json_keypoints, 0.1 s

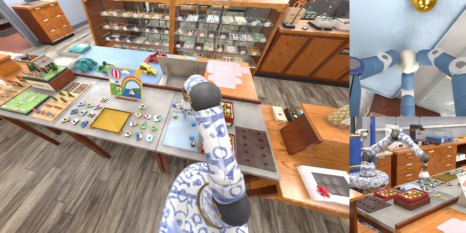R 553 217 44, 0 0 -100, 100 2 0, 25, tips 0 -20 146, 18 10 146, -18 10 146. Base. Camera 13 169 713, 59 14 -80, 23 -97 0
{"arm": {"points": [552.3, 216.2, 164.1, 530.4, 216.3, 44.0, 575.4, 217.2, 44.3], "thumb": [0.0, -20.2, 146.2], "index": [17.6, 10.4, 146.1], "middle": [-18.0, 10.5, 146.3]}, "base": [0.0, 0.0, 0.000]}

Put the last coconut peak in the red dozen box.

{"arm": {"points": [522.1, 183.2, 179.8, 507.2, 181.9, 59.8, 537.6, 185.3, 59.8], "thumb": [0.0, -15.0, 144.4], "index": [11.1, 6.4, 143.4], "middle": [-11.3, 6.6, 143.5]}, "base": [0.2, -0.1, 0.000]}
